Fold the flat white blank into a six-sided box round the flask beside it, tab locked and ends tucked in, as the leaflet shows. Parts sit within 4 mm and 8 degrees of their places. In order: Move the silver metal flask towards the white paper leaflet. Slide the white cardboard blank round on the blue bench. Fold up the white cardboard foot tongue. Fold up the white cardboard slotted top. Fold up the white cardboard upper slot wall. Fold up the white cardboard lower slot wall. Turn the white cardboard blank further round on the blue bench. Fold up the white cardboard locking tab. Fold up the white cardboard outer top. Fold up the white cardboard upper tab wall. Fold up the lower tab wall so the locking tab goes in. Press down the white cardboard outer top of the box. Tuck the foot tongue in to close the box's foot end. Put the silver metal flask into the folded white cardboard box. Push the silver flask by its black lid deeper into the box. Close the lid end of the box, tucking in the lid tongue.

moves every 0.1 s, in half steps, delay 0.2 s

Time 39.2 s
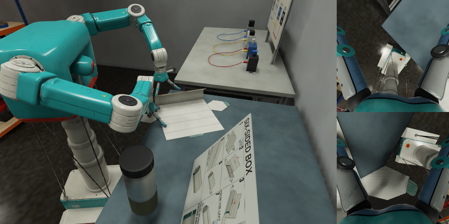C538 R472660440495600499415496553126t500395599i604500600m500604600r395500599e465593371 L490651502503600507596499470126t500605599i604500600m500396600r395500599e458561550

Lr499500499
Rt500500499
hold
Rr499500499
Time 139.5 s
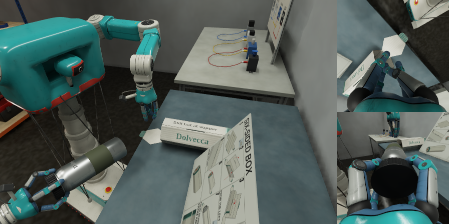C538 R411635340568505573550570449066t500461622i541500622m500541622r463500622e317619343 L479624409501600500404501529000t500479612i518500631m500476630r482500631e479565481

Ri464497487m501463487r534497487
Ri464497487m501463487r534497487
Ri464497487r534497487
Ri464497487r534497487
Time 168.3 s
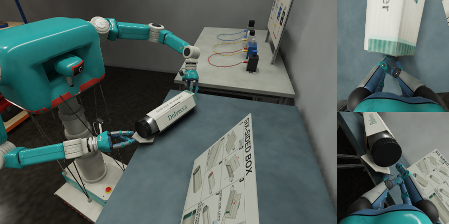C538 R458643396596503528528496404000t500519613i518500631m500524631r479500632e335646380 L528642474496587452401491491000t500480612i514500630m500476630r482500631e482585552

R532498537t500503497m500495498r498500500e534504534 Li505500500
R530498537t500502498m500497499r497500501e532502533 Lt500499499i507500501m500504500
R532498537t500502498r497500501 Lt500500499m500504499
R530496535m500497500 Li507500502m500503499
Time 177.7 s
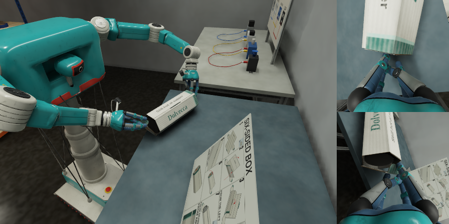C538 R469636410595530514520480404000t500518613i519500631m500521631r482500630e399572351 L529643474496588452401490491000t500480613i517500631m500476631r482500631e482585552

R498500504496520492500
R498500506496520492500i501500500r501500500e505542516
R496498506498518494500t500501499i502500500m500498500e499550512
R496500502498512496500t500501499
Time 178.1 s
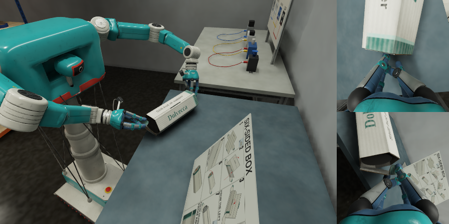C538 R469636410597525499505476403000t500520612i516500630m500524630r482500630e402577356 L529643474496587452401490491000t500480613i518500631m500476631r482500631e482585552

Li508500500
Ri504500500 Li509500500
Rt500502499i505500500 Li509500500
Ri505500500 Li507500500
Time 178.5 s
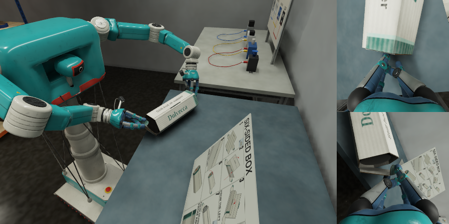C538 R469636411597522492497475403000t500520611i515500630m500524630r482500630e402584358 L529643474496587452401490491000t500480613i518500631m500476631r482500631e482585552

Ri506500500 Li509500499
Ri506500499 Li510500499
Rt500501499i507500499 Li512500499
Ri507500499r499500500 Li512500500
Ri505500498 Li505500500
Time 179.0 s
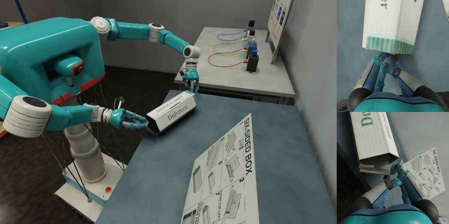C538 R469636411597522492497475403000t500521612i517500630m500524630r483500630e402584358 L529643474496587452401490491000t500480613i521500630m500476631r482500631e482585552

Ri500500501 Li501500500
Ri498500501 Li499500501
Ri496500501 Li498500501
Ri497500500 Li497500501
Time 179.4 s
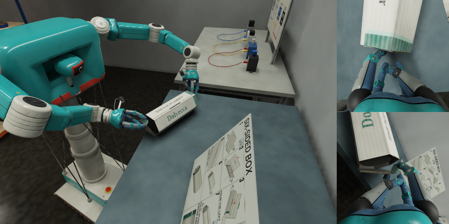C538 R469636411597522492497475403000t500521612i522500630m500524630r482500630e402584358 L529643474496587452401490491000t500480613i527500630m500476631r482500631e482585552

Ri497500500 Li496500500
Ri497500500 Li494500500
Ri497500500 Li494500500
Ri497500500 Li495500500
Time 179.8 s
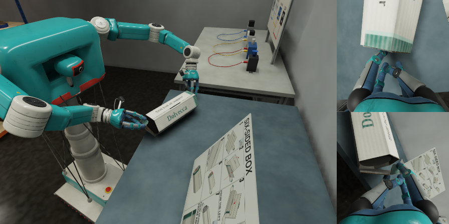C538 R469636411597522492497475403000t500521612i519500630m500524630r482500630e402584358 L528643474496587452401490492000t500480613i524500631m500476631r482500631e482585552

hold
Rr501500500
Ri499500500
Li499500500
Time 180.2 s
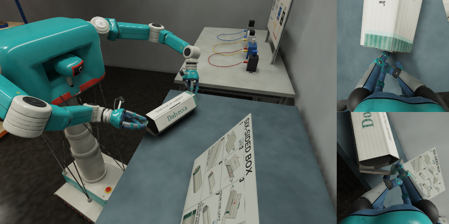C538 R469636411597522492497475403000t500521612i517500631m500524630r482500630e402584358 L528643474496587452401490492000t500480613i519500631m500476631r482500631e482585552

Ri501500500
R498500504500506494500i499500500e494528502
R496504506499512488500e488556509
R496506506500510490500m500497500e488554509
R500504506502504492500i501500500
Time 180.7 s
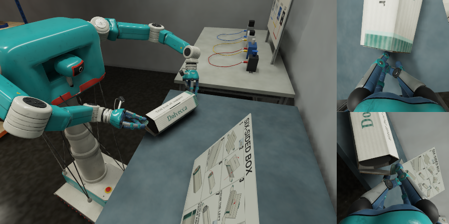C538 R469636411597521490495475403000t500521612i517500631m500524630r482500631e401586358 L529643474496587452401490492000t500480613i518500631m500476631r482500631e482585552

R502502506502500496500e490524500
R504498506500498500500e490518498
R504498506496500504500i501500500e494512498
R504496508492500506500i500500499e498506502
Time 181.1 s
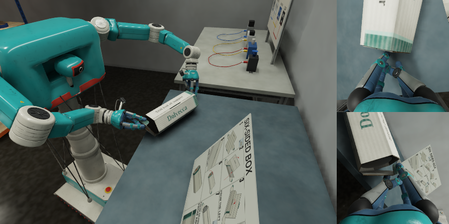C538 R469638412598515486490476403000t500520612i518500631m500525631r482500630e399594359 L529643474496587452401490492000t500480613i518500631m500476631r482500631e482585552

R502496506494500506500e500502502
R500496502i497500498m500497499
hold
Ri501500500
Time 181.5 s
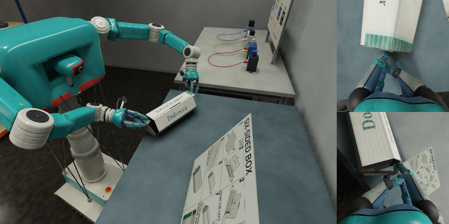C538 R470638413597518485491472404000t500520612i520500631m500525631r482500630e399596359 L529643474496587452401490491000t500480613i518500631m500476631r482500631e482585552

Ri502500501
Ri496500500m500497500
hold
Ri494500499
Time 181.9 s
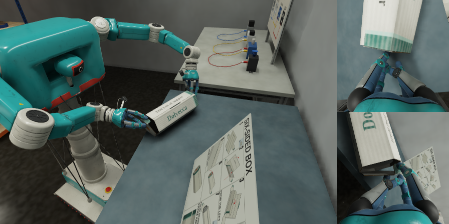C538 R470637413597518485491473404000t500520612i521500630m500524630r482500630e399596359 L528643474496587452401490492000t500480613i518500631m500476631r482500631e482585552

hold
Ri496500499m500497499
hold
hold
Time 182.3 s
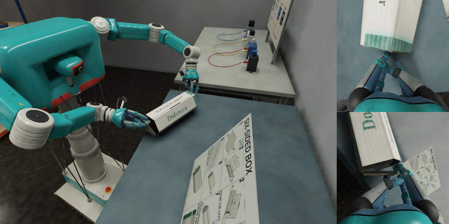C538 R470637413597518485491472404000t500520612i518500630m500525631r482500631e399596359 L528643474496587452401490492000t500480613i518500631m500476631r482500631e482585552

hold
R500498504504500500500m500497500e494510498
R502500504508502502500i498500500e490520500
R504498506
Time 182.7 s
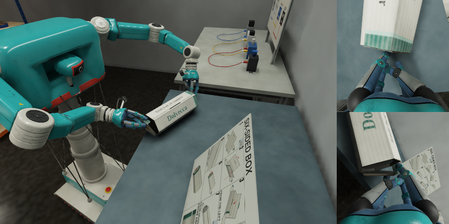C538 R470637413597518485491472404000t500520612i517500630m500524631r482500631e399596359 L529643474496587452401490492000t500480613i518500631m500476631r482500631e482585552

R504496508504500498500e494518502
R504496508506500494500i498500499e490522502
R502496504510500490500i497500499e490520502
Rm500497499
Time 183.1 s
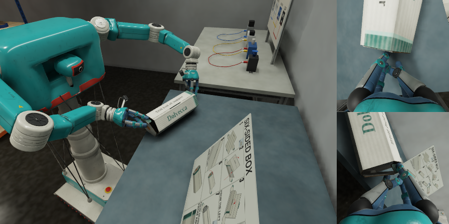C538 R471637414597519485490476403000t500520612i518500631m500525631r482500630e397599359 L528643474496587452401490491000t500480613i518500631m500476631r482500631e482585552

hold
hold
hold
R498498500502500500500m500497500
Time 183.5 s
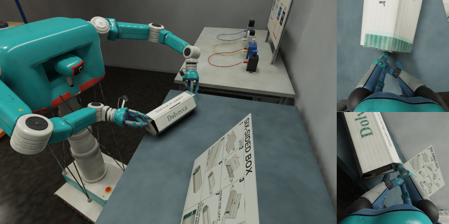C538 R472637414598515486489481402000t500520612i518500631m500525631r482500631e396602360 L529643474496587452401490491000t500480613i518500631m500476631r482500631e482585552

hold
hold
hold
R500490502i496500499
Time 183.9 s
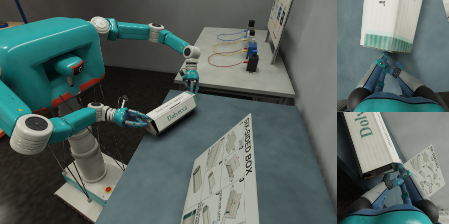C538 R472637414598515486489482402000t500520612i518500631m500525631r482500631e396602359 L528643474496587452401490492000t500480613i518500631m500476631r482500631e482585552

R500482502
R500478500498500500500m500497499
R500480500498500502500i499500500
R504488506502500498500i502500500
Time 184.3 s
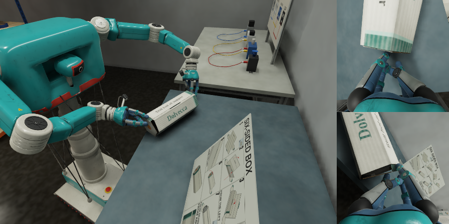C538 R472635414598516486489482402000t500520612i516500630m500525631r481500631e396601359 L529643474496587452401490492000t500480613i518500631m500476631r482500631e482585552

R506496510508500492500m500497499
R506500510508500492500
R506498508i502500501m500497500
Rm500497500
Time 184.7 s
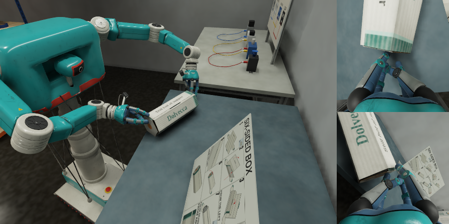C538 R473634415598513486488485402000t500520612i516500630m500524630r482500631e396601360 L529643474496587452401490492000t500480613i518500631m500476631r482500631e482585552

hold
R492496496
R483496487
R469490469e482486467
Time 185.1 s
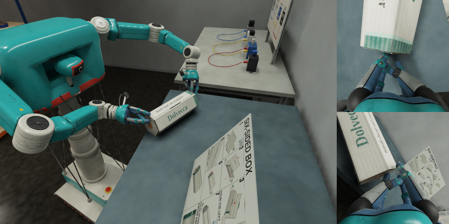C538 R474634416598512486488485402000t500520612i518500631m500525631r482500631e396602361 L529643474496587452401490492000t500480613i518500631m500476631r482500631e482585552

R458486460e476480457
R471488473
hold
hold
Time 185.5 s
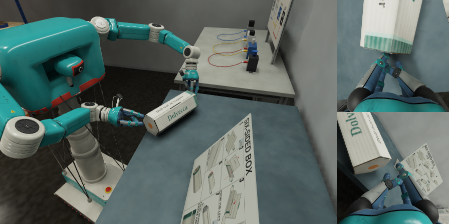C538 R467632409598512486488485402000t500520612i518500631m500525631r482500631e393600354 L528643474496587452401490492000t500480613i518500631m500476631r482500631e482585552

R500498500
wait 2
Rm500497499
hold
R496494498 L500496504
R489486484 L503488520
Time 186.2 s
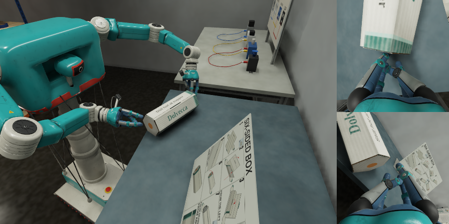C538 R467632409598512486488485402000t500520612i518500631m500525631r482500631e392599353 L529643474496587452401490492000t500480613i518500631m500476631r482500631e482585552

R480474467m500497500 L508474536
R472464453 L510448544
R465460444e462458448 L510426546
R465458440 L510408544
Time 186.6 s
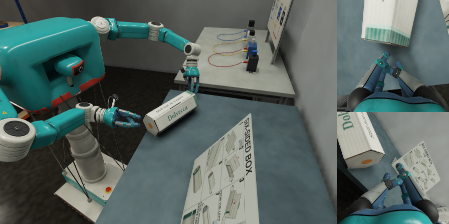C538 R464628404598512486488485402000t500520612i518500631m500525631r482500631e389597349 L530639479496587452401490491000t500480613i518500631m500476631r482500631e482583554

R467458441 L510402544
R470462449m500497499 L510408546
R474470461 L510426542
R487482477 L505458526
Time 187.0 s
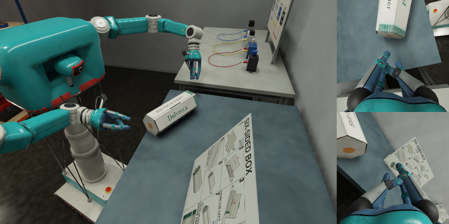C538 R457620391598512487488485402000t500520612i518500631m500525631r482500631e379588338 L532620489496587452401491491000t500480613i518500631m500476631r482500631e480574560

hold
R500498500m500497500 L500498502
hold
hold
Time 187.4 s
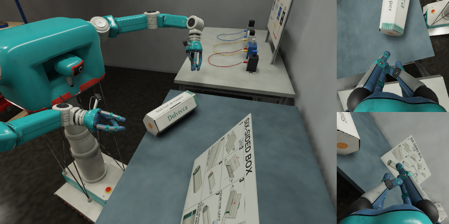C538 R454617387598512487488485402000t500520612i518500631m500525631r482500631e374584334 L533612493496587452401490492000t500480613i518500631m500476631r482500631e478570563

hold
hold
hold
Rm500497499
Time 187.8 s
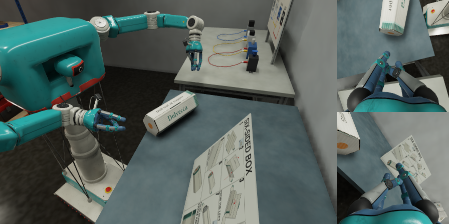C538 R454617387598512487488485402000t500520612i518500631m500525631r482500631e374584334 L533612493496587452401490491000t500480613i518500631m500476631r482500631e478570563

hold
hold
Rm500497499
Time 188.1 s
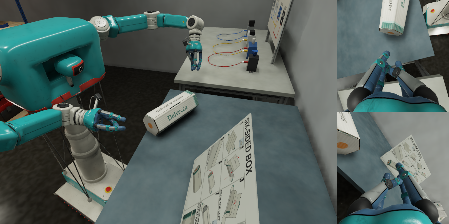C538 R454617387598512486488485402000t500520612i518500631m500525631r482500631e374584334 L533612493496587452401490491000t500480613i518500631m500476631r482500631e478570563

hold
Rm500497500
Rm500497500
Rt500502499
hold
hold
Rt500501499
Rm500497499
hold
hold
hold
Rm500497500
hold
hold
hold
hold
hold
Rm500496499
Rm500497499
hold
Rm500497499
hold
hold
Rm500497500
hold
hold
hold
hold
hold
hold
hold
hold
hold
hold
hold
hold
Rm500497499
hold
hold
hold
Rm500497500
hold
hold
hold
hold
hold
hold
hold
hold
hold
Rm500497499
hold
hold
Rm500497499
hold
hold
Rm500497500
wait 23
Rm500497499 Lm500502499
hold
Lm500503499
Lt500499499
Rm500497500 Lm500503500
hold
Lt500499499
hold
hold
hold
hold
Rm500497499
hold
hold
hold
Rm500497500
hold
hold
hold
hold
hold
hold
hold
Rm500497499
hold
hold
Rm500497499
hold
hold
Rm500497500
hold
hold
Lt500498499
hold
hold
Lt500500499
hold
Lt500499499
hold
Lt500498498
Lt500498499
Lt500499499
hold
hold
hold
hold
hold
hold
hold
hold
hold
hold
hold
hold
hold
hold
Rm500497499
hold
hold
hold
Rm500497500
done
